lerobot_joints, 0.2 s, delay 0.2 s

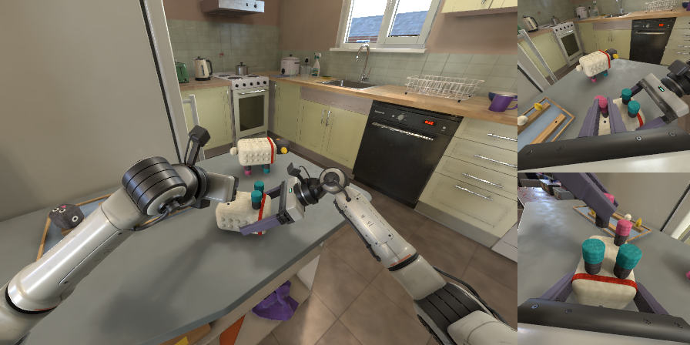R joints 39 24 -23 85 -104 74 -47, 586 -74 28, 28 77 -57, 94 -34 0, 102. L joints 57 17 -51 109 -153 79 37, 589 -26 154, 74 -39 -54, -47 -88 -1, 17. Torso joints 372. Base. Camera 157 -17 452, 83 -16 -54, -19 -98 0
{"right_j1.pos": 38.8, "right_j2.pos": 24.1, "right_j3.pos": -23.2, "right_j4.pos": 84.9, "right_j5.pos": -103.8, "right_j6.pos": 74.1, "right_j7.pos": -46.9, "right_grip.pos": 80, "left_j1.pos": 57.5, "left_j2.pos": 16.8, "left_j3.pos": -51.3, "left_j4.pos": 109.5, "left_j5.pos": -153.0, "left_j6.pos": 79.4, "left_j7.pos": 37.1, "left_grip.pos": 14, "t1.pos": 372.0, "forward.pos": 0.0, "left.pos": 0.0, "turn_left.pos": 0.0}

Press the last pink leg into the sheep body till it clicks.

{"right_j1.pos": 38.6, "right_j2.pos": 24.1, "right_j3.pos": -23.3, "right_j4.pos": 84.9, "right_j5.pos": -104.0, "right_j6.pos": 74.0, "right_j7.pos": -47.1, "right_grip.pos": 72, "left_j1.pos": 55.0, "left_j2.pos": 18.3, "left_j3.pos": -51.9, "left_j4.pos": 110.0, "left_j5.pos": -154.2, "left_j6.pos": 77.1, "left_j7.pos": 37.1, "left_grip.pos": 0, "t1.pos": 371.9, "forward.pos": -0.2, "left.pos": 0.0, "turn_left.pos": 0.0}
